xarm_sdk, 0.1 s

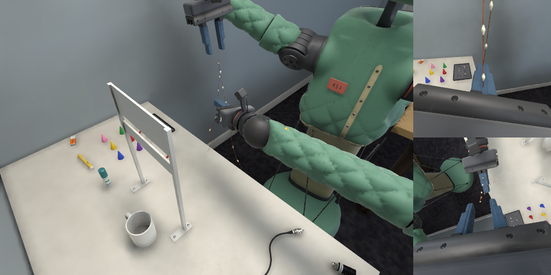R 544 -315 512, -9 18 -98, 94 -32 -14, 30. L 530 -311 322, -33 -93 -14, -92 35 -17, 0. Camera 1029 76 751, -55 -49 -68, -65 76 -1
right.set_servo_cartesian([544.2, -315.3, 512.2, -171.9, -8.0, 70.2])
right.set_gripper_position(232)
left.set_servo_cartesian([529.8, -311.4, 322.4, -129.1, -77.1, -161.1])
left.set_gripper_position(0)

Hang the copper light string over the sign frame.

right.set_servo_cartesian([542.6, -312.6, 506.1, -171.9, -8.0, 70.2])
left.set_servo_cartesian([529.5, -311.4, 322.5, -129.2, -77.1, -161.0])
